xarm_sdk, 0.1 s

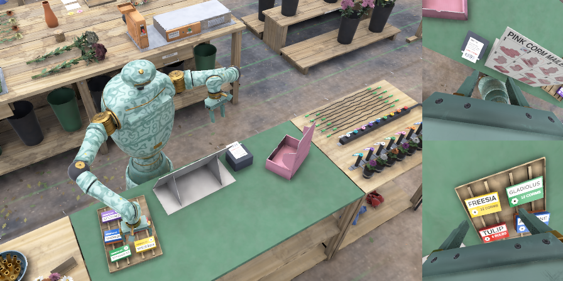R 540 -432 101, -1 -1 -100, -46 -89 1, 110. L 425 215 342, 24 -9 -97, -3 -100 8, 60. Base. Camera 1375 -762 1632, -49 48 -73, 70 71 -1
right.set_servo_cartesian([540.3, -431.6, 101.5, 179.4, 0.5, -27.5])
right.set_gripper_position(847)
left.set_servo_cartesian([424.7, 215.3, 342.1, 175.0, -14.2, -0.5])
left.set_gripper_position(466)
base.move(0.0, 0.0, 0.0)

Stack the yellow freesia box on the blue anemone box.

right.set_servo_cartesian([560.2, -420.3, 102.8, 179.8, 0.3, -26.8])
left.set_servo_cartesian([424.3, 215.3, 342.2, 175.0, -14.2, -0.5])
base.move(-0.1, -0.1, 0.0)
